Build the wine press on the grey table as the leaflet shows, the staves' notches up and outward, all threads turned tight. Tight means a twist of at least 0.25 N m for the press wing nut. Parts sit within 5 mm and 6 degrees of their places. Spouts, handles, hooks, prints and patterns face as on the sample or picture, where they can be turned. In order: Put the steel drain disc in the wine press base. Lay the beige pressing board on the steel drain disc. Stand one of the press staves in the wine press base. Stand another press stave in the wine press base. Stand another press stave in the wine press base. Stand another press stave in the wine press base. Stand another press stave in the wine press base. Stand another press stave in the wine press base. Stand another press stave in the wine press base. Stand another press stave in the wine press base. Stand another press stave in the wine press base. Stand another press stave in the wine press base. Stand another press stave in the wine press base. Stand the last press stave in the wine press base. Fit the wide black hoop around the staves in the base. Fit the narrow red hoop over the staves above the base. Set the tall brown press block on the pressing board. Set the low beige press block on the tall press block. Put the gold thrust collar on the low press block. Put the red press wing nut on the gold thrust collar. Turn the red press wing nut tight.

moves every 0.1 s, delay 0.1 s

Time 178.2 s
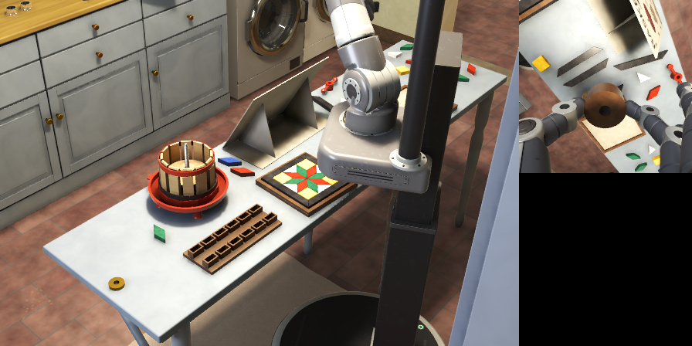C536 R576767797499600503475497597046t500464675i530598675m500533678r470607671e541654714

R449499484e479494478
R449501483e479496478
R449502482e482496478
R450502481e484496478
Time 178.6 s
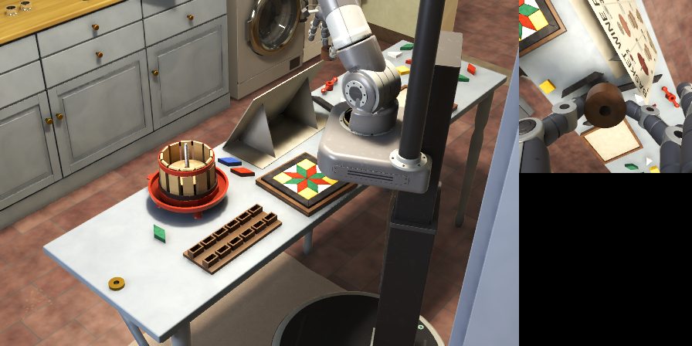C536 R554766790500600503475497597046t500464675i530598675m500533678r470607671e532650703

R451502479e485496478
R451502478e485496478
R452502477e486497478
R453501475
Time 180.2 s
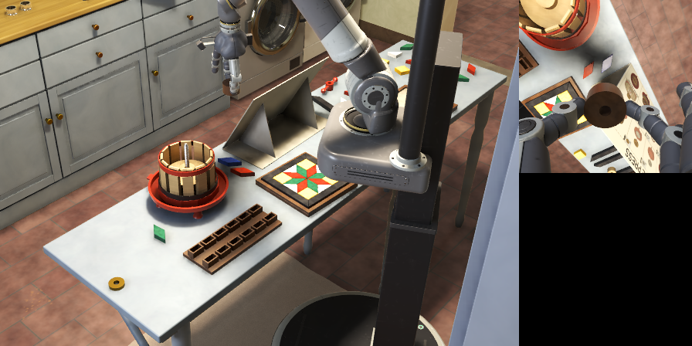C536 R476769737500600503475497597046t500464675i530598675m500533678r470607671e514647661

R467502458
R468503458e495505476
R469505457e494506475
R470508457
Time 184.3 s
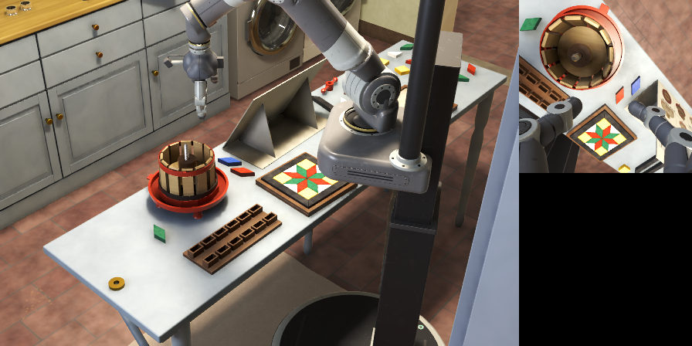C536 R459770712500600502504498600061t500457675i530624658m500541678r470623659e511651642

R537497542500520500500
R537500541500520500500
R538500540500520499500
R538500539501520499500e491506516
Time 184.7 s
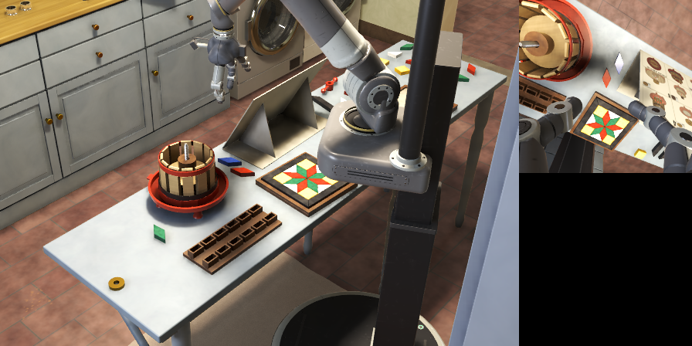C536 R476769730501600502534498594061t500457675i530624657m500541678r470625657e511650650

R539501538501520500500
R541501536501521500500
R543500536500521500500
R543500535500520499500
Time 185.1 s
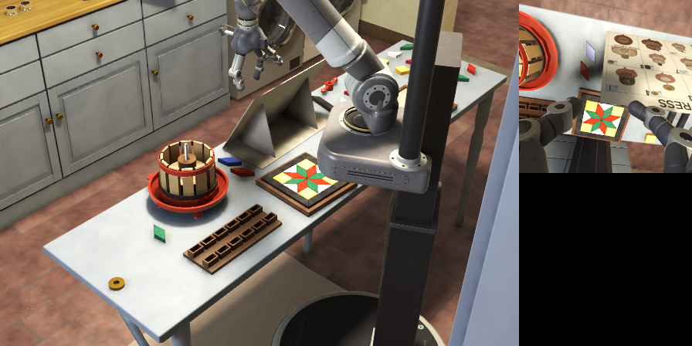C536 R494769747501600502562498579061t500457675i530624657m500541678r470625657e508652659

R543501533501521499500
R545501531501521500500
R547500529500521500500
R548500528500521500500
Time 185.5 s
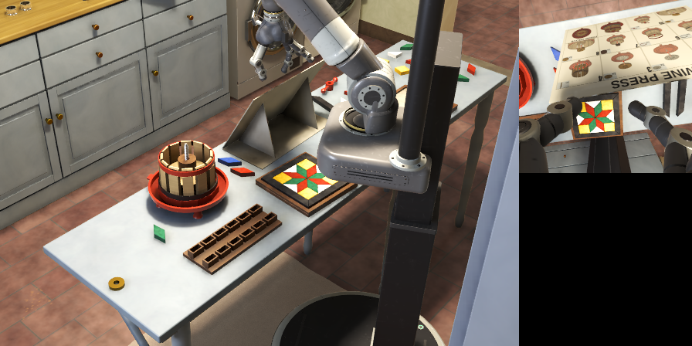C536 R514770761502600501584498555061t500457675i530624657m500541678r470625657e506655671

R548501527501520499500
R549500524501520499500e499512529
R550500522500521500500
R550501521500521500500
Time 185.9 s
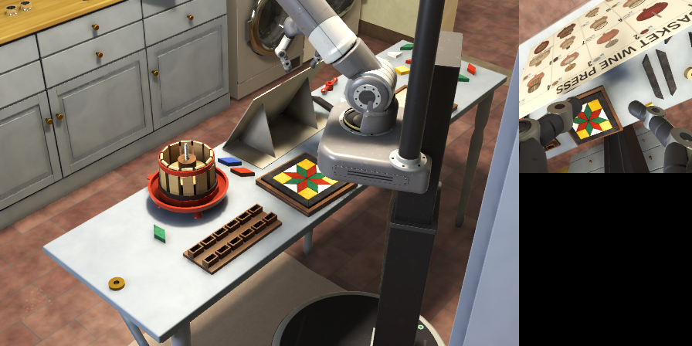C536 R535770772502600500597498526061t500457675i530624657m500541678r470625657e506659685

R551501520501521499500
R552500517501521499500
R552500515501520500500
R553500515500520500500
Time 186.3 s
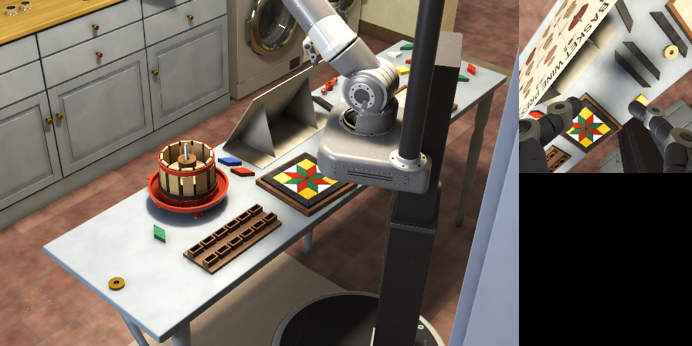C536 R558770781503600499600497493061t500457675i530624657m500541678r470625657e510664700

R554501514500520500500
R553501513501520499500
R553502511501519499500
R553507510500519500500e521519534
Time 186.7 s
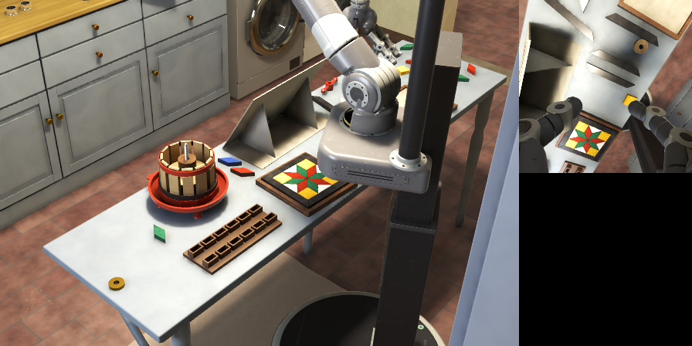C536 R582771787502600499593497463061t500457675i530624657m500541678r470625657e518669715

R552513510500519500500
R549522509501518499500
R543530507501516499500
R534539505501512499500
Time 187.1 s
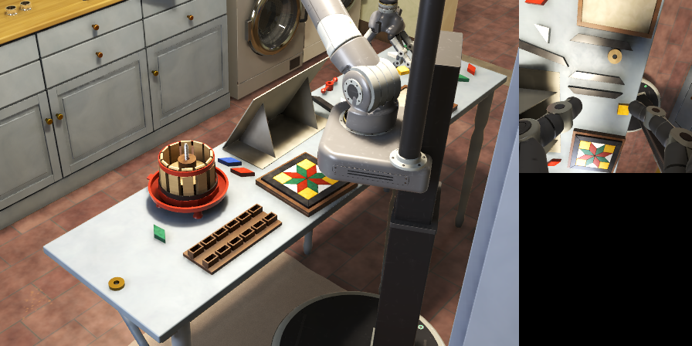C536 R606780791502600498577497436061t500457675i530624657m500541678r470625657e532682734

R526546504501509499500
R515551503501506500500
R507554501501503500500
R502555500e501536513
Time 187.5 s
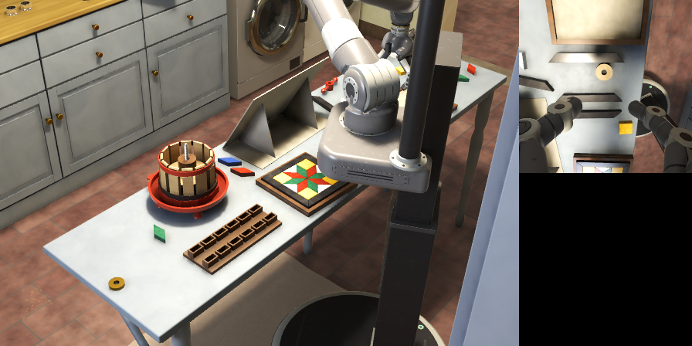C536 R614799793501600497570498429061t500457675i530624657m500541678r470625657e538692741

R499554500
R498554500
R499551500
R499540500
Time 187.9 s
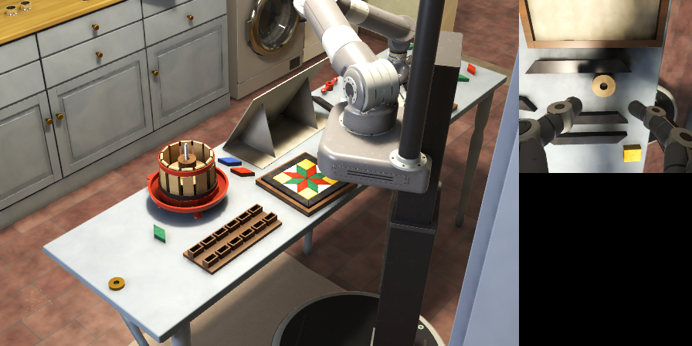C536 R615823793501600497570497428061t500457675i530624657m500541678r470625657e539707747

R499527500
R498514500
hold
hold
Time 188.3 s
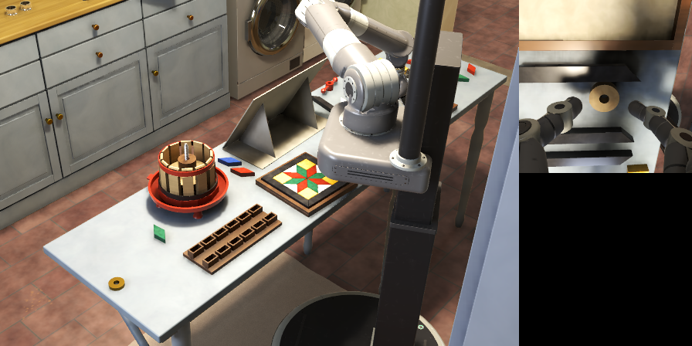C536 R615833793501600498570498429061t500457675i530624657m500541678r470625657e541715749

hold
R500507500m500499500
R500515499t500504500i500499501m500494499r500498502
R500517499t500500501i500501500m500499500r500500499
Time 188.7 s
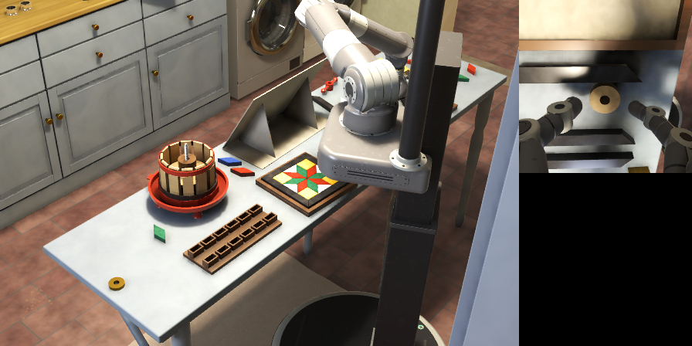C536 R615836793501600498570498429060t500457675i530624657m500541678r470625657e541716749

R499514500t500505500i500498502m500493499r500498502
R500508500t500500501i500501500m500502500r500501499
hold
Rt500499500m500503501
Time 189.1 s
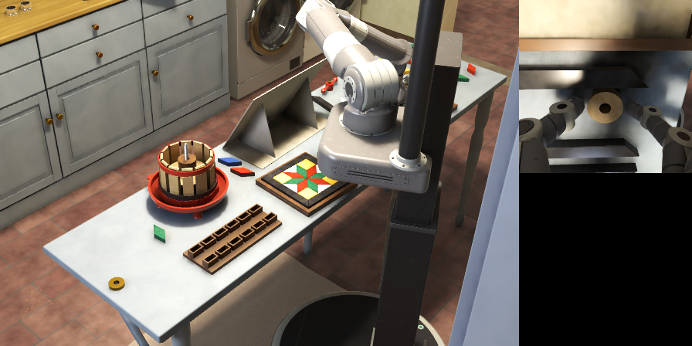C536 R615841793501600498570498429054t500460676i530624658m500537677r470624657e542720749

Rr500502498
Rt500505499m500496500r500503497
R500500500m500495500r500503497
R500501500t500505500m500495500
Rt500505500m500495500
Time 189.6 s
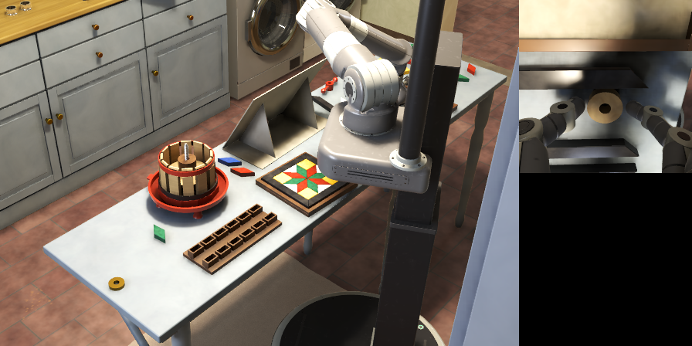C536 R615841793502600498570498429052t500462676i530625657m500537678r470622660e542720749

R500501500t500504500m500495500
Rt500505500m500495500
Rt500505500m500495500
Rt500503500i500499501m500495499r500503497
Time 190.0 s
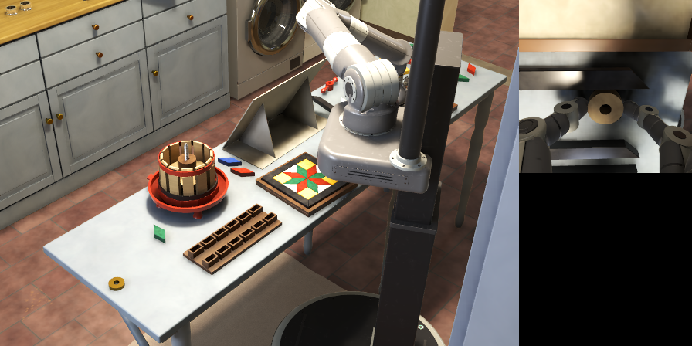C536 R615841793502600498570498429043t500466676i530625657m500532678r470621660e542720750

Rt500508498i500494505m500486496r500500499
R500498499t500513496i500493506m500477492r500496503
R500489499t500515495i500493506m500477492r500494505
R500476500t500516495i500492506m500476492r500494504
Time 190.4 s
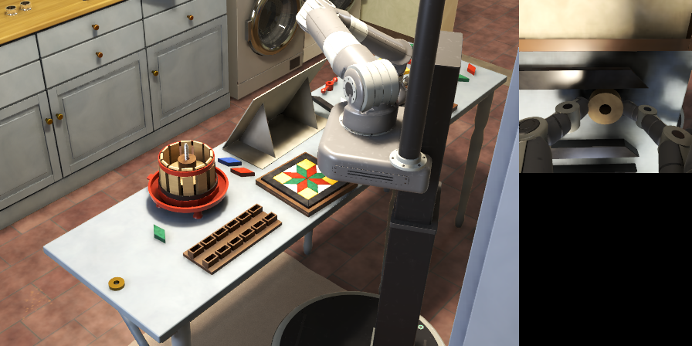C536 R615840793501600498570498429039t500467676i530619661m500530678r470615665e542720749

R500461500i500492506r500496503e492479495
R499452500i500492506r500496502e491473493
R499448500i500492505r500495503e494468492
R500447500i500492505e496466491
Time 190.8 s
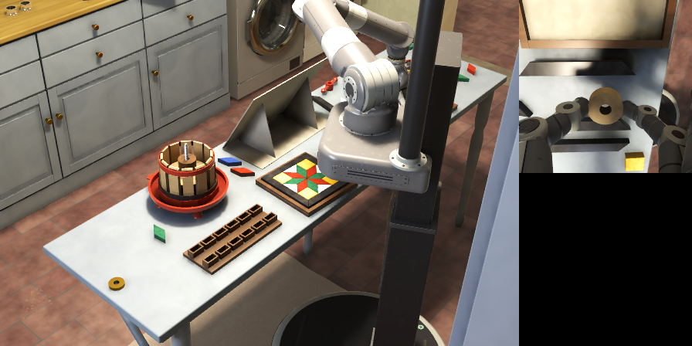C536 R614822793502600499570498429039t500468675i530611668m500530677r470609669e539711747

R499447499499500500500r500494504
R496447499499499500500i500494503r500494503
R489448499499498500500
R483450497499496500500i500495502r500498501
